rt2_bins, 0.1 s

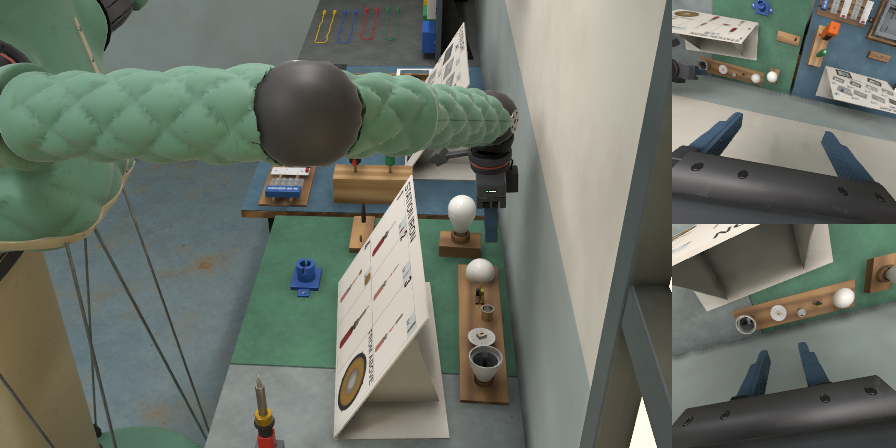R 834 -5 263, 8 -1 -100, 3 100 0, 40. L 822 363 638, 0 0 -100, 0 100 0, 110. Camera 718 -1155 1037, -11 82 -56, 99 11 -4

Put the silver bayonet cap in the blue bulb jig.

0 130 135 111 128 128 128 162 128 128 128 128 128 128 0
